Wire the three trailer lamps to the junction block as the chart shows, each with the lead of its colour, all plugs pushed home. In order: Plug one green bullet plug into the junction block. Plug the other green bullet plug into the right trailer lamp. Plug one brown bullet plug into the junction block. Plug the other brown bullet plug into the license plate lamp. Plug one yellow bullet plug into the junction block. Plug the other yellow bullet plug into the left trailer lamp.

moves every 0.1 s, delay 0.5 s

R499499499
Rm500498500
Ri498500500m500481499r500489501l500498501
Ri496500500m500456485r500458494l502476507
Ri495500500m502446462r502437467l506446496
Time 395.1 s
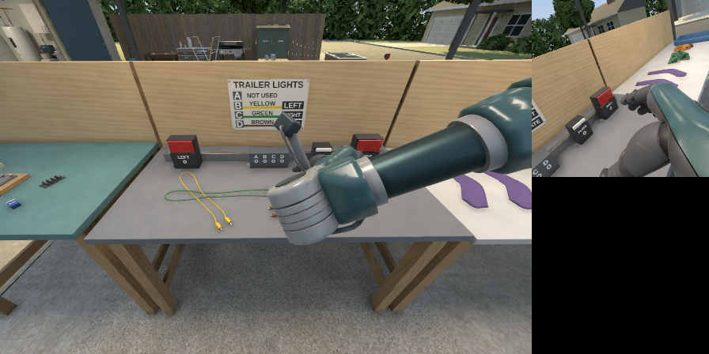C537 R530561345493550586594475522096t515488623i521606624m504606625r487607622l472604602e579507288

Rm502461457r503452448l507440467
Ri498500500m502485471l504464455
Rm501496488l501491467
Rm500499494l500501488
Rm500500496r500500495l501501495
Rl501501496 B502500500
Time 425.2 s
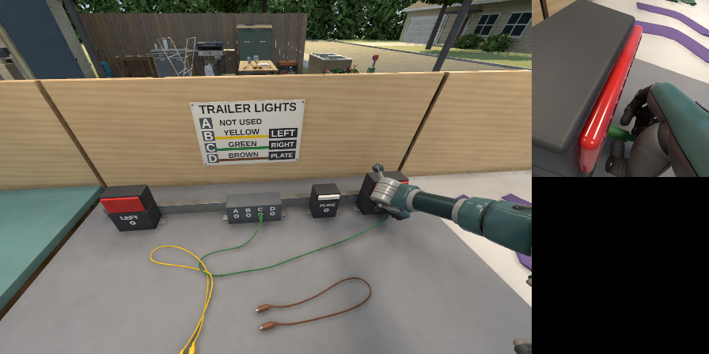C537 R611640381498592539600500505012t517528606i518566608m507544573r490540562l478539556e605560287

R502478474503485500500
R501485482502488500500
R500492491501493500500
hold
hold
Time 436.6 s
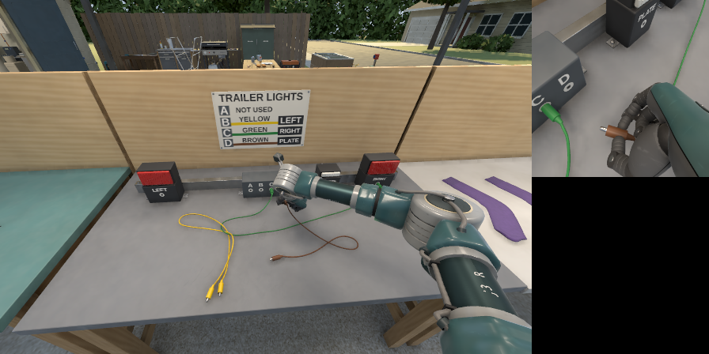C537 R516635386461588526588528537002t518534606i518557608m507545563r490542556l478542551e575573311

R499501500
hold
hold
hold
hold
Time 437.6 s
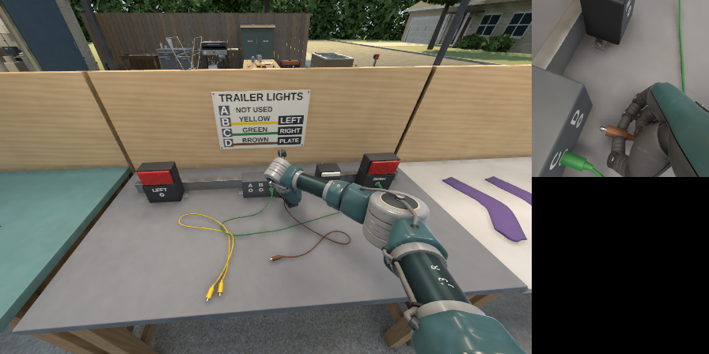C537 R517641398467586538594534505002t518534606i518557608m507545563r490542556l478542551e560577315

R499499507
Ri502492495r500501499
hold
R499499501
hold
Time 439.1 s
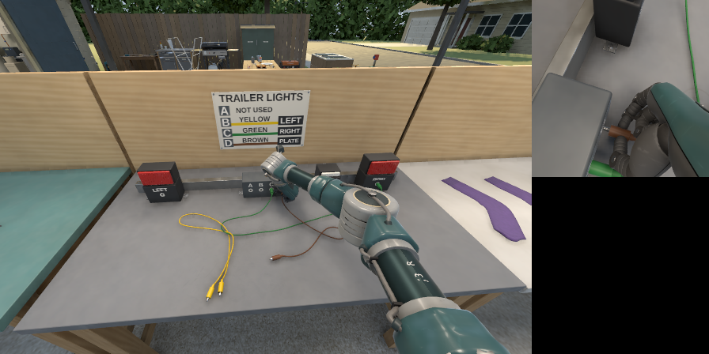C537 R516642407469587537594534499001t515535605i518557608m507545564r490543557l479541552e548577319

R497499506
R500498503501495500500
R502498499500490500500
R502498498500491500500
R500498499
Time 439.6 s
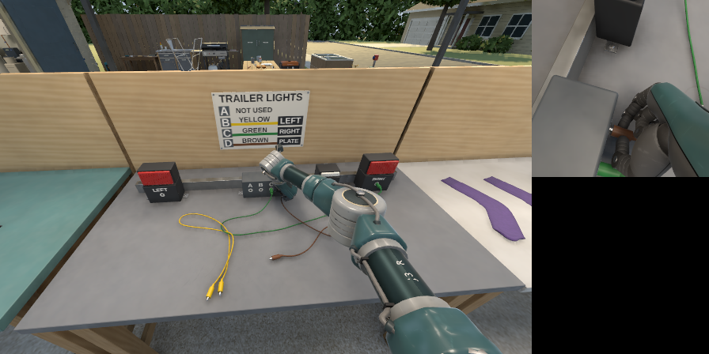C537 R515642409471587539594534495000t513536605i518557608m507545563r490543556l478542551e542578320

hold
hold
R499498492501499495500t505518490i504481488
R499498483502499490500t504514492i503484490
R500500470502499487500t503512493i503486492
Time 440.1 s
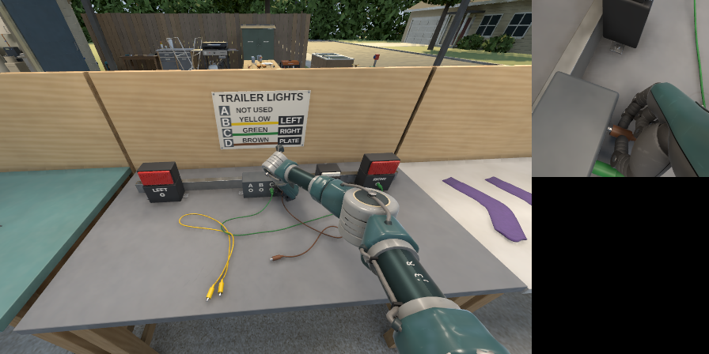C537 R516642408467587536594534504000t515536605i519557608m507545563r490543556l478542551e548577318

R502503462502499486500t502510494i502488493
R503511461502499487500t501509495i502489494
R503518465502499487500t501508496
R501521477502499488500i502490495
R499519488502499490500t501506497i501493496
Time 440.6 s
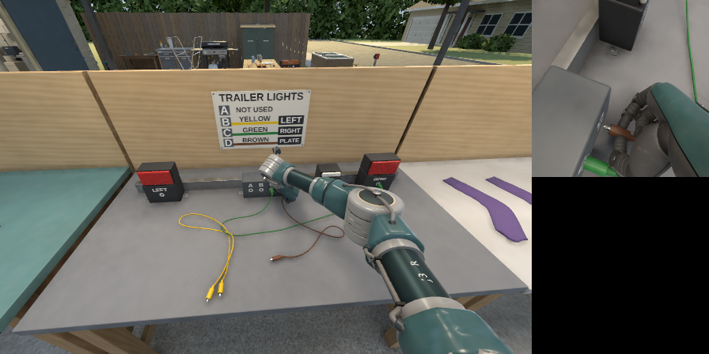C537 R516642401476590538597523506001t516535606i518557608m507545563r490543556l478542551e552577317

R498512495t500502499i500497499
R499504498500500498500t500499500i500501500
hold
Rt500498500i500501499
Rt500497500i500502499
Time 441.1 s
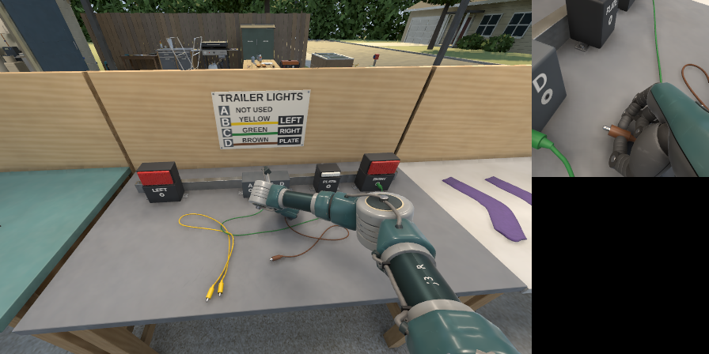C537 R518650388495591541600502508001t516535606i518557609m507545563r490543556l478542551e555580316

Rt500494501i499507500m500500502r500499502l500499501
Rt500490501i498510500m500499506r500497503
Rt501492501i499510500r500498506l501498505
Rt501495500i499507499m500500506l500499503
Rt501498500m500500506r500500503l501499506
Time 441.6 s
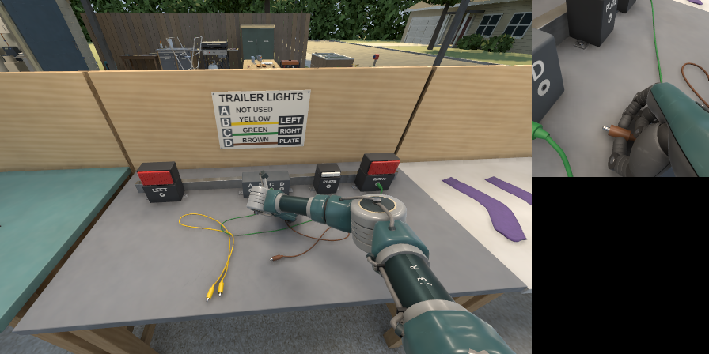C537 R518651388497591541600500508005t516532606i518560608m507545563r490543556l478542551e554581316

Ri500501500r500500505l501499505
Rt500503499i500496499m499500501r500500503l501499503
Rt500504499m500500497r500501499l500501498
Rt500504499i501496499r500500497l500500497
Rt500503500i500497500m500500497r500500497l500500497
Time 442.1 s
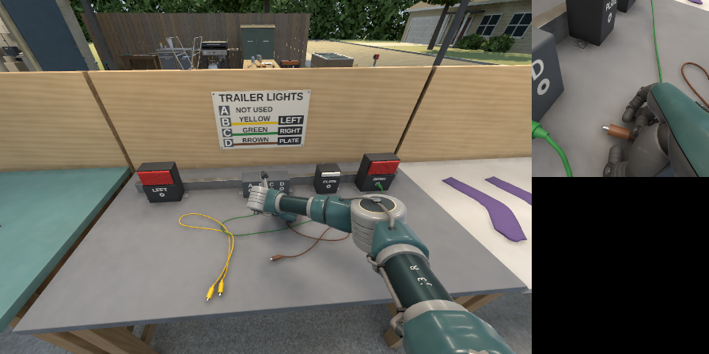C537 R518651388496591541600500508020t517523606i517571607m507544572r490540562l478540556e554581316

Rt500498501i500501502m500500504r500500503l500499503
Rt500501500i500499501m500500503r500500503l500500503
Rt500500501i500501501m500500503
Rr500500501l500500501
hold
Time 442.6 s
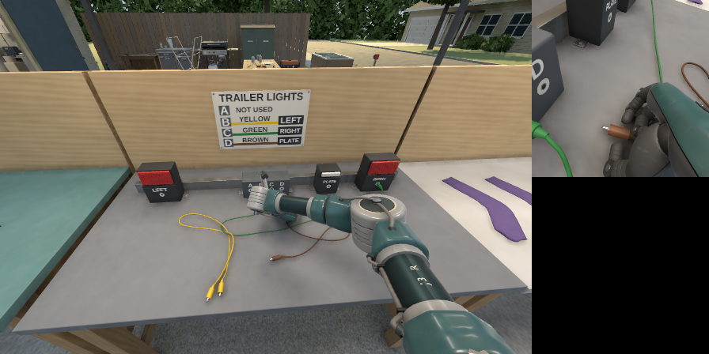C537 R518651388496591541600500508013t517527605i518566606m507544570r490540562l479539556e554581316

hold
R500485497
R499472493t500499500
R498473486
R497487480500501499500
R497496485
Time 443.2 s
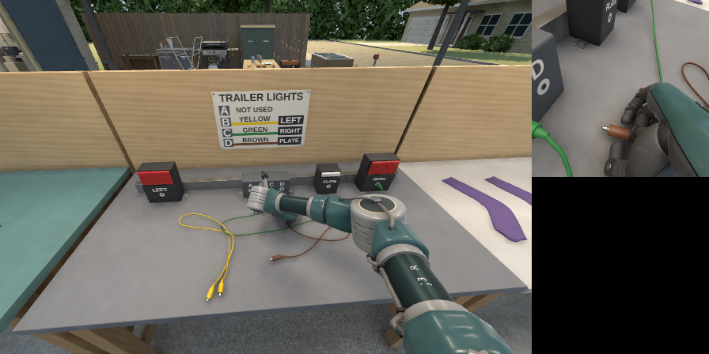C537 R518651388496591541600500508014t517527607i517567608m506544574r490540566l478539559e554581316

hold
hold
hold
hold
R502509509499494500500
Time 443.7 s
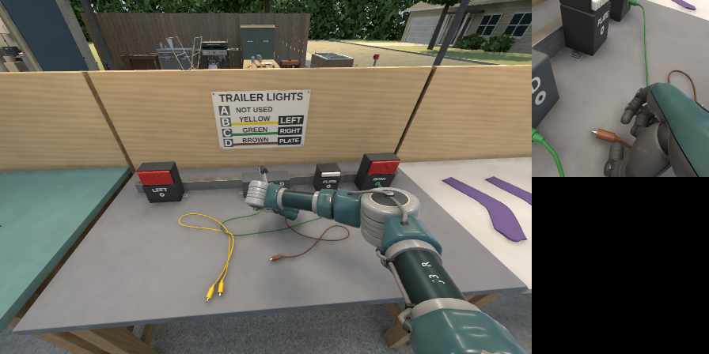C537 R517642382497591541600500508014t517526607i517567608m506544574r490540566l478539560e558576316

R505518519499490500500
R505520517500492500500
R501515507
R499511500
R499510499
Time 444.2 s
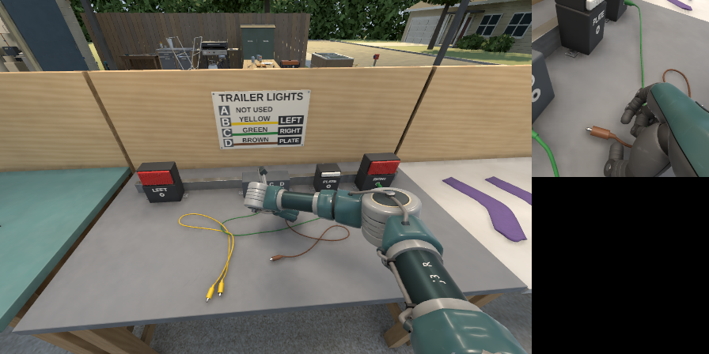C537 R517642382497591541600500508014t517526607i517567608m506544574r490540566l478539560e558576316

hold
hold
hold
R500501499
R500499499t500503500i500498500
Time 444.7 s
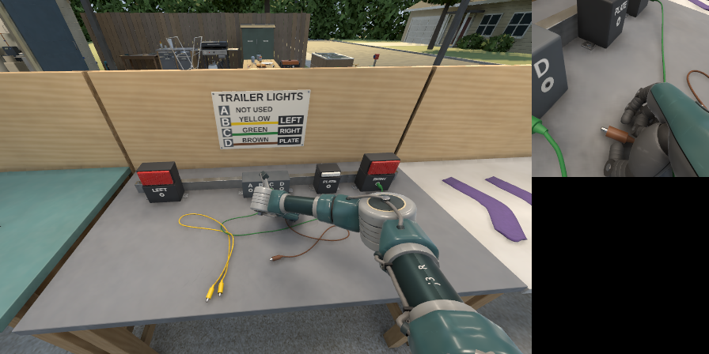C537 R519651387493591540599500517014t517526607i517567608m506544574r490540566l478539560e557580316

Rt500505500i500496500
R499499499500500500500i500495500
Ri500496500
Rt500502500i500496500
Ri500495500
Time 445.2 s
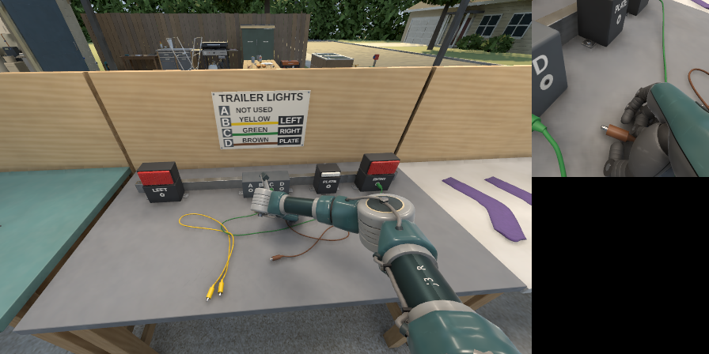C537 R519651388493591540599500517014t517526606i518567607m506544574r490540566l478539560e557580316

Rt500502500
Rt500503500i500495500
Rt500499500i500499500
Rt501502498i501498498m500500499r500500499l501500499
Rt501503498i501497498m500500497r500500497l501500497
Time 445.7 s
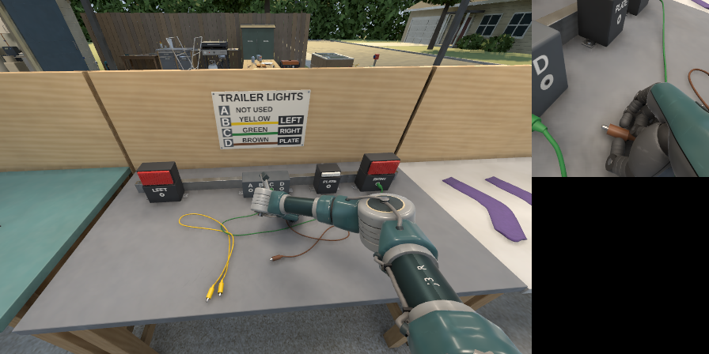C537 R519651387493591540599500517005t517532606i518560608m506544574r490540566l478539560e557580316

Rt500504498i500496498
Rt500503499i500496499m500500497r500500497l501500497
Rm500500497r500500497
Rm500500497l500500498
R500498499t500504498i501495497m500500497r500500497l500500498
R500490499499500503500t500506497i501493496m500500497l500501498
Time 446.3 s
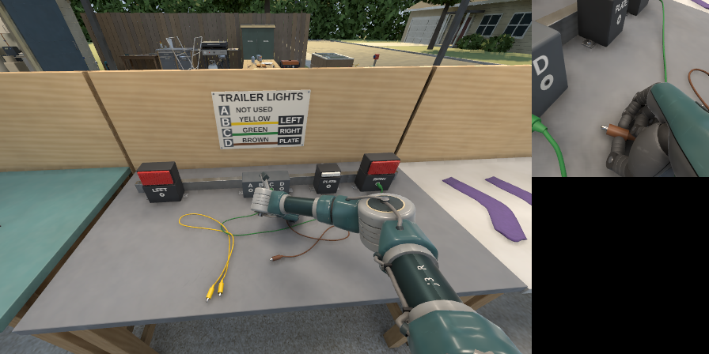C537 R519651387493591540599500517002t518533606i519558607m506544572r490540564l479539558e557579316

R500478499499501506500m500500497r499501498l500501498
R500463500499503510500i501493497m500500497r499501498
R499457503498505513500m500501498l500501499
R497473514497505515500
R496498524497505515500t501506497m500501499r500501499l500501499
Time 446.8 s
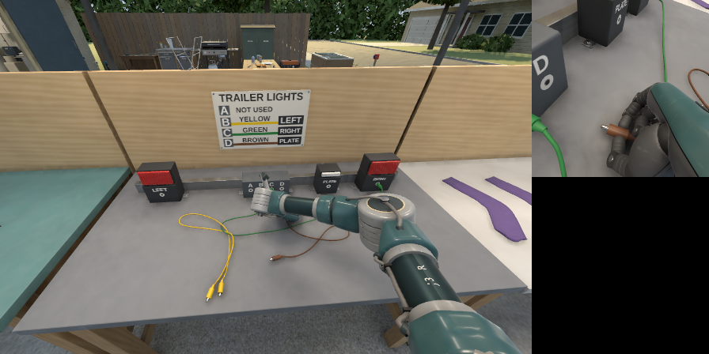C537 R519651387493591540599500517002t518534606i518558608m507544568r491540560l479539554e557579316

R495515525498504514500
R497517519499504511500
R499510509500502507500r500501499l500501499
hold
hold
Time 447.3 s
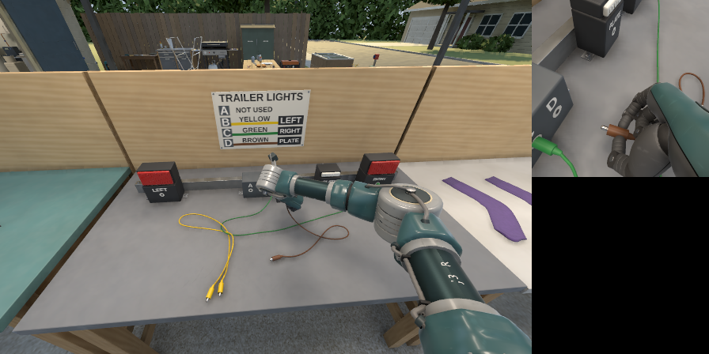C537 R518636391476590537597521510002t517534606i518557608m507545563r490541557l478541552e562574316

hold
R498499507500502500500
R497499514500504500500
R496499515
R498500511
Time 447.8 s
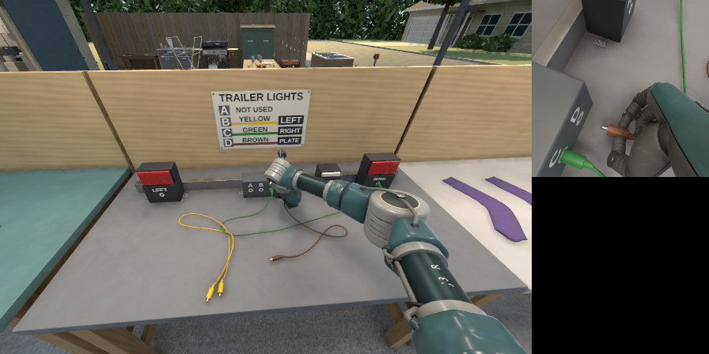C537 R516642398466586537594535506002t518534606i518557608m507545563r490542556l478542551e561577315

R499499508
R499499506
R498499504
hold
hold
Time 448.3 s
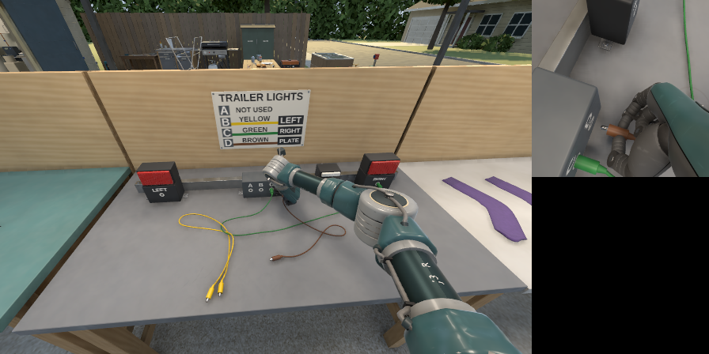C537 R516642403467586538594535502002t518534606i518557608m507545563r490542556l478542551e554577317

hold
R499499501500501499500t502511495i503487493m500500501r500501501l501499501
R498498502t503519490i505481487
R498498504500502500500t503522487i505479484
R498499506500502500500i505479485r500500499
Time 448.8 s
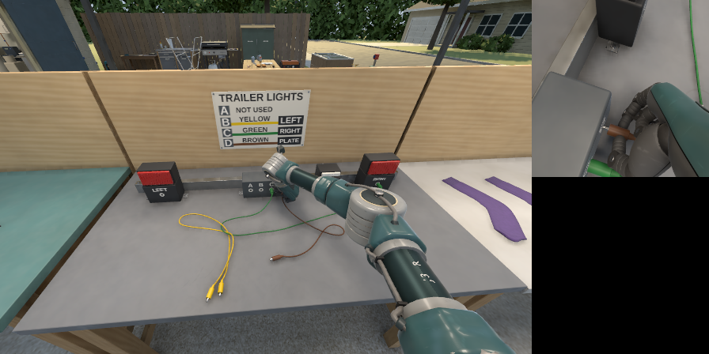C537 R516641406467586538594535503002t517534606i518558608m507545563r490542556l478542551e551577318

R498499507501503500500t504522487m500500499l500501499
R497499507501503500500
R496499507501503500500i505478484
R496499507500503500500
R496499505500503500500
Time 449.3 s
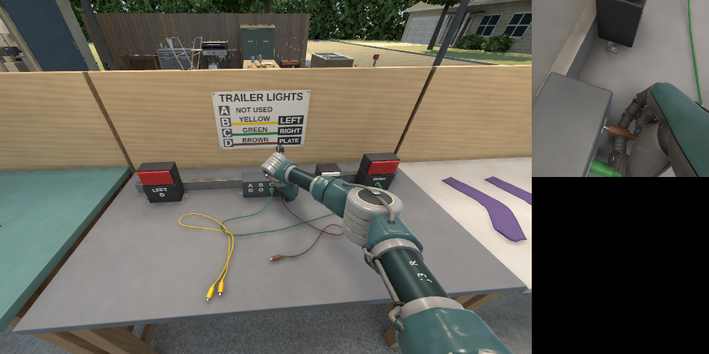C537 R515641407468586539594535500001t516535606i519557607m507545564r490543557l479541552e548577318

hold
R499499501501495500500
R501498497501489500500
R501498497500491500500
Rt505522486i505479485
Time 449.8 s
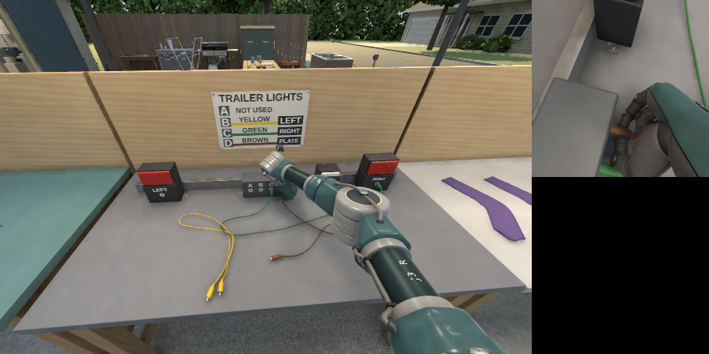C537 R515642409470586541594534496001t515536605i518557607m507545563r490543556l478542551e544577319

R499498498
hold
hold
Rt503517490i504483490
Rt501506497i501494497
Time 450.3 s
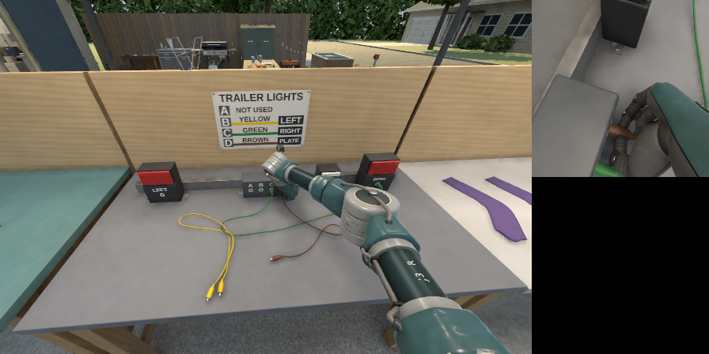C537 R516642408467586538594535503001t516535606i519557607m507545563r490543556l478542551e549577318

Rt500499500i500500499
Rt500499500i500501500
Rt500498500i500501500
Rt500497500i500501499
Rt500496500i500503499
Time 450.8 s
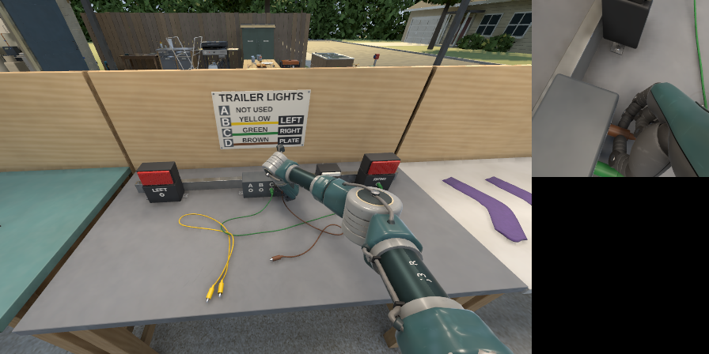C537 R516641408467586538594535503001t517535606i518557608m507545563r490543556l478542551e549577318

hold
Rt500500499i499503500m500500501r500500501l500500501
Rt501501500m500499505r500500503l500498504
R499498498t501498500i500504500m500500506r500499503l500499503
R500494493500498499500t500496500i499504500m500500506r500498506l501498505
R500488487501497499500m500500506r500499504l500500503
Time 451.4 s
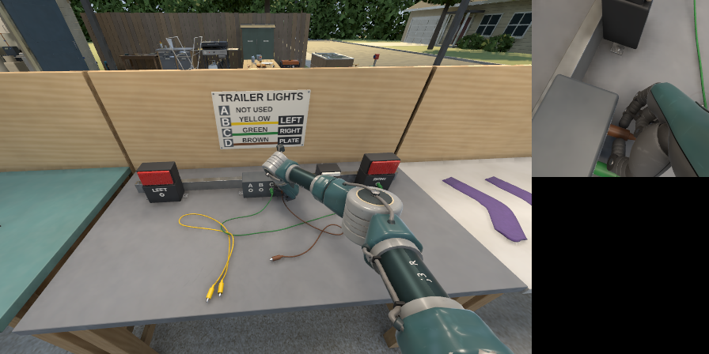C537 R516641408467586538594535503008t516530606i518561607m507545563r490543556l478542551e549577318

R502480478502492497500t500498500m500499505r499500504l500500503
R502474472503488496500r500500502l500500502
R502471468503485495500r500500502
R501473468503485495500
R501478474503486496500r500499501l501500501
